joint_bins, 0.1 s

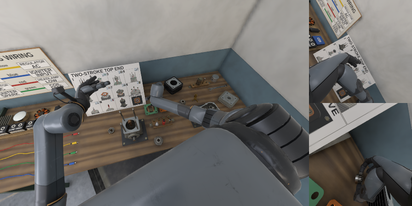R joints 14 31 -36 75 -12 -61 52, 583 -347 28, -7 -40 -91, 97 -23 3, 20, tips 17 21 108, 26 70 109, 6 45 64, -14 42 57. L joints 2 16 -12 119 -147 47 -88, 549 -1 356, 37 -92 -10, -83 -38 40, 96, tips 17 13 122, 29 -106 123, 6 -107 125, -18 -107 121. Torso joints 776. Base. Camera 112 -34 738, 48 -27 -83, -48 -88 0

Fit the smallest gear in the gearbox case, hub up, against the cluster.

127 127 133 130 132 130 132 14 128 128 128 128 128 128 128 128 128 128 128 128 128 128 128 128 128 128 128 255 128 128 128 128 128 128 128 128 128 128 128 128 128 128 128 128
